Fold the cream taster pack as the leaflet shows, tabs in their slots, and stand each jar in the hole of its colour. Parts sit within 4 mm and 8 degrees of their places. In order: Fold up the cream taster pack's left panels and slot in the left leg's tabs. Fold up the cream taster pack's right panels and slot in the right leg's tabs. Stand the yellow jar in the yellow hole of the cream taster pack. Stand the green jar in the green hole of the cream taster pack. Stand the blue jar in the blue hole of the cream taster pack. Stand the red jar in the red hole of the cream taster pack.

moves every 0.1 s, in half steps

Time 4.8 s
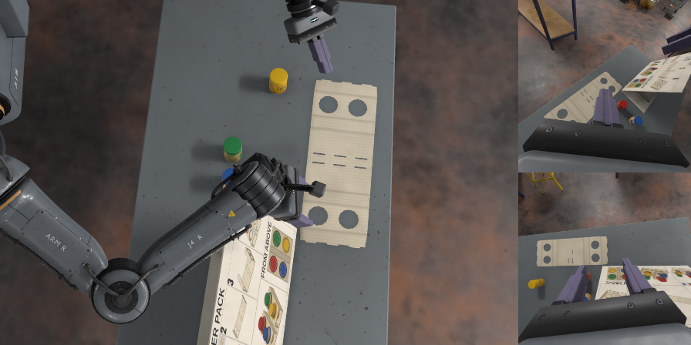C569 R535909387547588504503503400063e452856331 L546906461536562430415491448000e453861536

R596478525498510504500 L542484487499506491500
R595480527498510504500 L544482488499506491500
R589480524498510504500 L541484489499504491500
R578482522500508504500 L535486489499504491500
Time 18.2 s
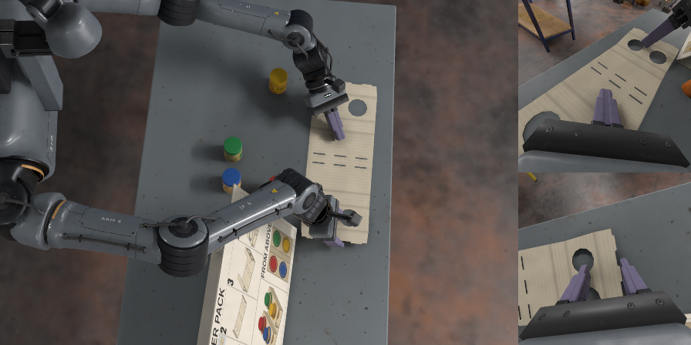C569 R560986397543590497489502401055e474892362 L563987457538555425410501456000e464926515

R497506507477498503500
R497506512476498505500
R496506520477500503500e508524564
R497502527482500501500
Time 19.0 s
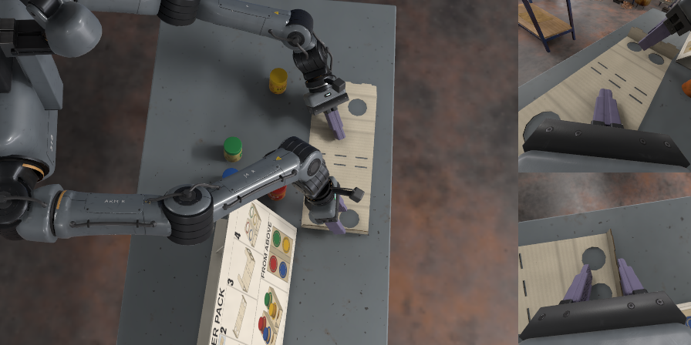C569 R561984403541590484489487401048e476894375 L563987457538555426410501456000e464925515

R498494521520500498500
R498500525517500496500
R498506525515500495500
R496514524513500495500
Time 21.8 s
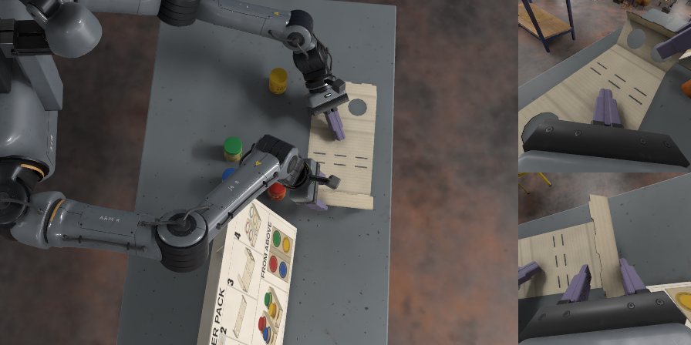C569 R550977417548588500489506401053e474889363 L563987456538555425410501456000e464925515

R499502539514502493500
R499508539516502494500
R498512536516500498500
R497514533516498498500
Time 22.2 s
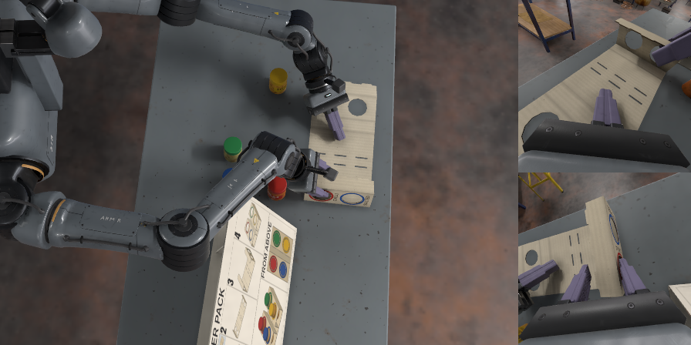C569 R551978426551586508489516402053e474892363 L563987457538555425410501456000e464925515

R499514528514500497500
R499518523512500498500
R498518521509500499500
R495512511
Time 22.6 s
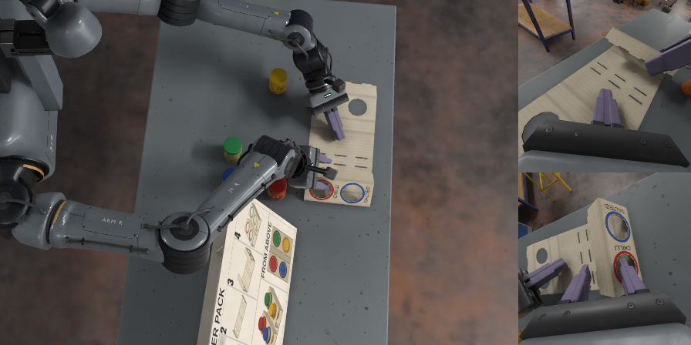C569 R552981431552584516489525404053e474896363 L563987457538555425410501456000e464925515

hold
hold
R496504500502500501482
hold
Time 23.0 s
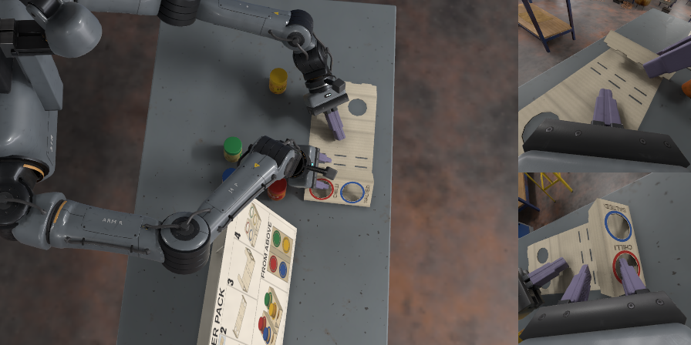C569 R552981432552584517489526404052e474896363 L563987457538555425410501456000e464925515

hold
hold
hold
R495502502500500500497
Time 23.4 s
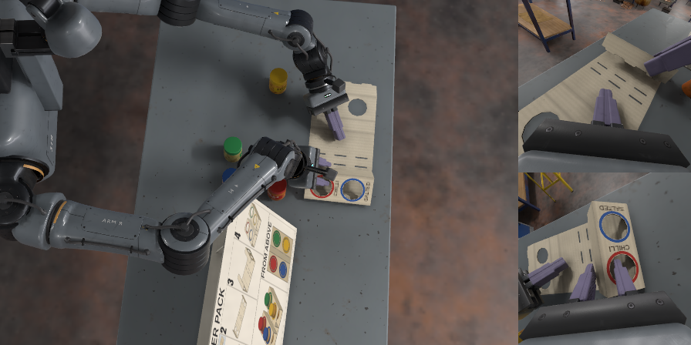C569 R552981431552584517489526404035e474896363 L563987457538555425410501456000e464925515

hold
hold
R494502500
R494502493
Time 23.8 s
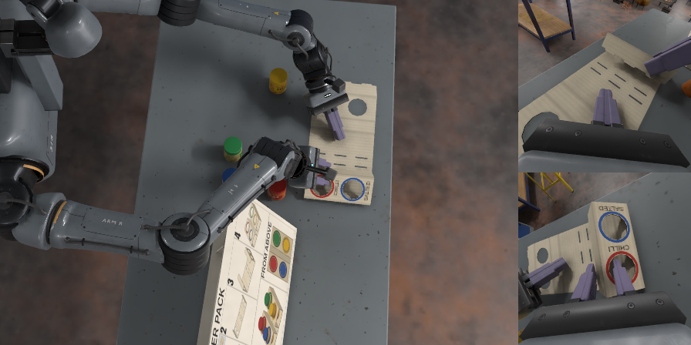C569 R552981431552583517489526404032e474896363 L563987457537555425410501456000e464925515

R493504486
R494506489500500500505
hold
hold
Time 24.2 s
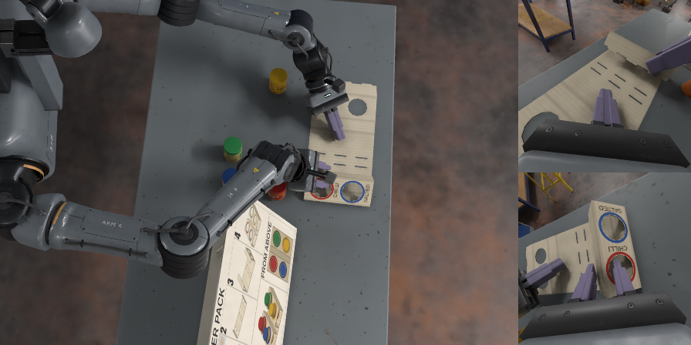C569 R552981430553583517490526404032e474896361 L563987457538555425410501456000e464925515

R494502500499500502477
hold
hold
R496504500
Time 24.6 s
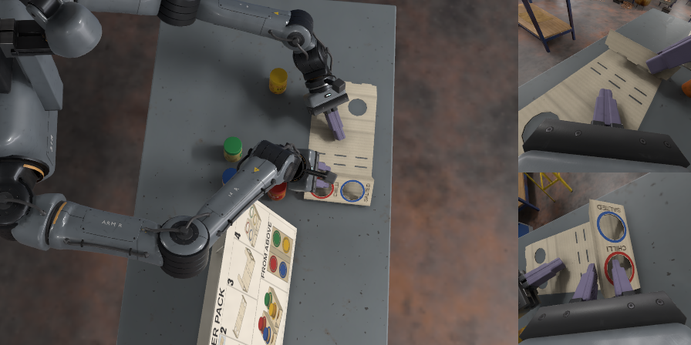C569 R552981429552584517490526404022e474896361 L563987457538555425410501456000e464925515

hold
hold
hold
hold
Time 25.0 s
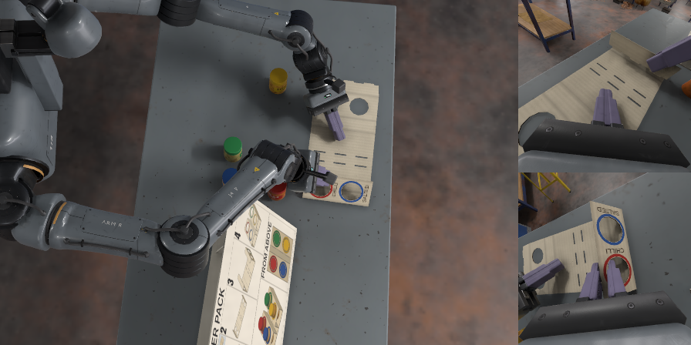C569 R552982429552584516488525404016e474896362 L563987456538555425410501456000e464925515

R495502517503500499496
R495500528501502498500
R497496538494502500500
R501492544487500501500
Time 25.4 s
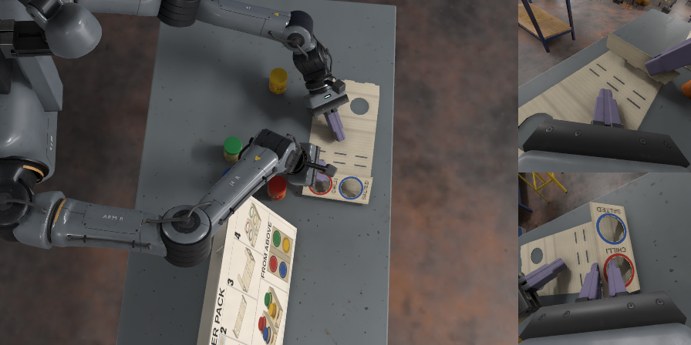C569 R552981432551585510486519403017e475896367 L563987456538555425410501456000e464925515

R501494544480498502500
R500498541478498501500
R500502537478498501500
R499504532482498501500
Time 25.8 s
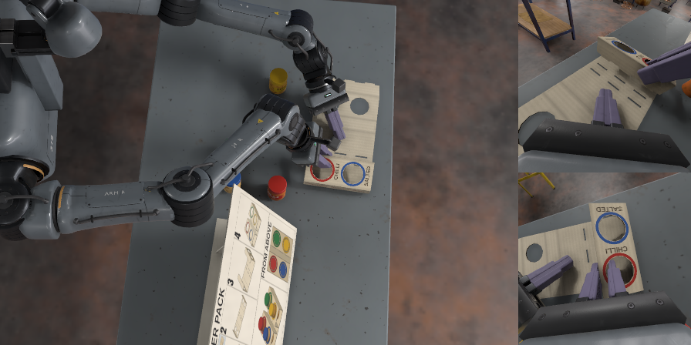C569 R553980440549587496486503401016e476895386 L563987457538555425410501456000e464925515

R497508527489498500500
R496512520
R495510513
hold
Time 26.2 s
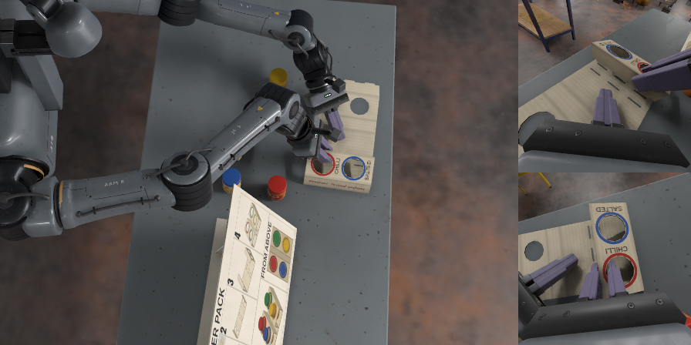C569 R553982443549587492485500401016e474897395 L563987457538555425410501456000e464925515

R494504504
hold
R494506504501498498508
R492514503
R492520503501500498500
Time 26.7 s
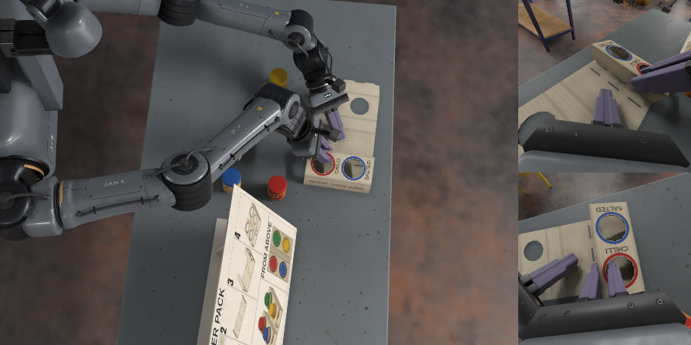C569 R553983444549587492486499401017e474898395 L563987457538555426410501456000e464925515

R492518503
R493512501
R491508501
hold
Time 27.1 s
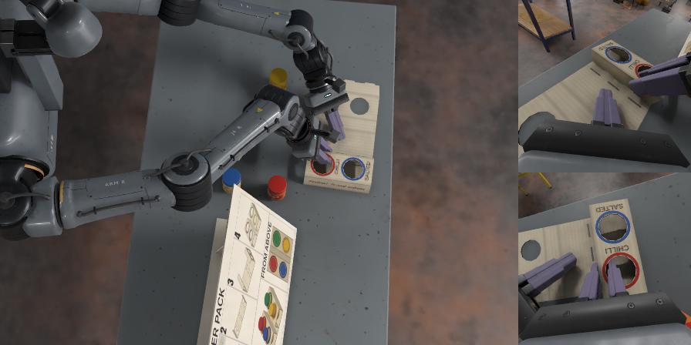C569 R553984444550586492485500401017e474899396 L563987457538555426410501456000e464925515

R492506499499500502500
R492508494496500500500
R490508492493500501500
R490508492495500502500
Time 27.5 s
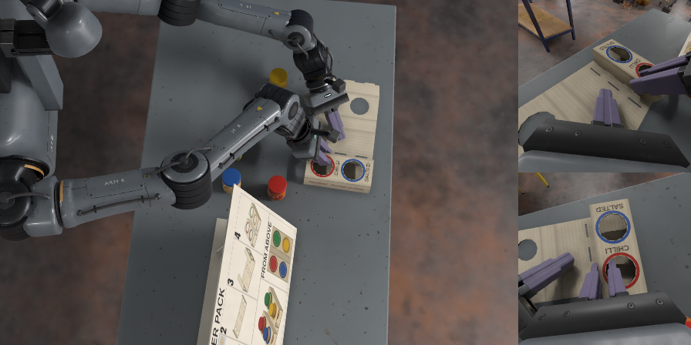C569 R553984443549586490486496401017e474899397 L563987457538555425410501456000e464925515

R489508489
R490508487497500501500
R490510487
R489508489
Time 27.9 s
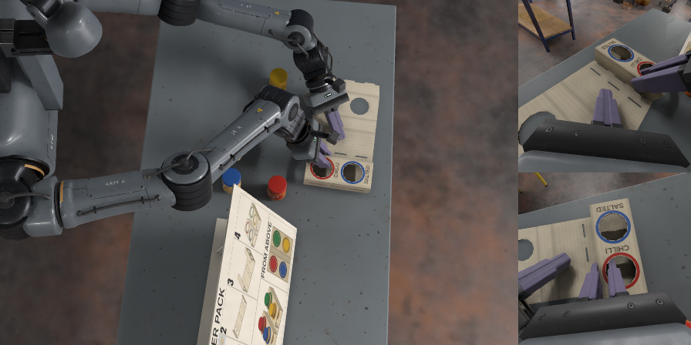C569 R553985441549586489486496401017e474899396 L563987457538555426410501456000e464925515

R492508494
R492510499
R491512501
hold
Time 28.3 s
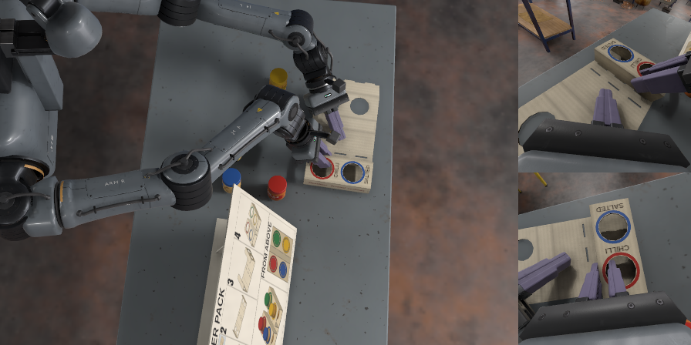C569 R553985441549586489486495401017e474899396 L563987457538555426410501456000e464925515

R492510499
hold
hold
R491502501
R491500501
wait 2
R494502500500500500515
R496506500500500500507
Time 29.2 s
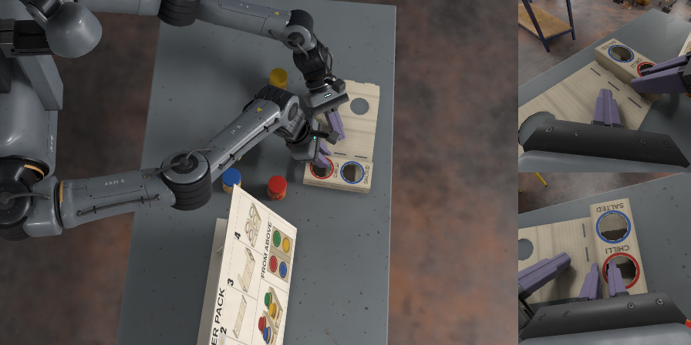C569 R553985441549586489486495401017e474899396 L563987457538555426410501456000e464925515

hold
R496504500 L488524504
R496492498 L488514502
R496482498 L488502502
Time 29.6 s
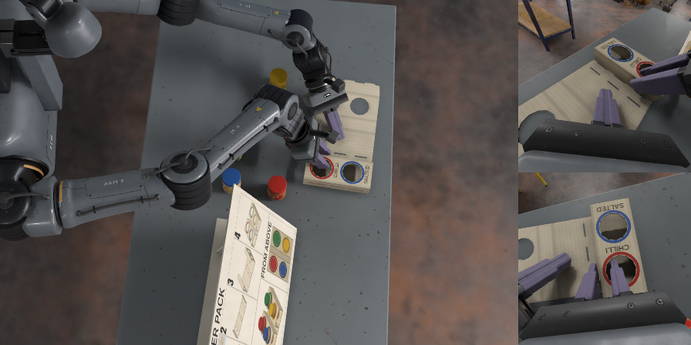C569 R553984441549586489486495401024e474899396 L562987457537556426410501456000e464925515

R496470498 L491488501
R500462500500500500476 L497476503501500503540
R505468498498496499500 L507478509502500501540
R506484496499488497500 L513488521502498501540
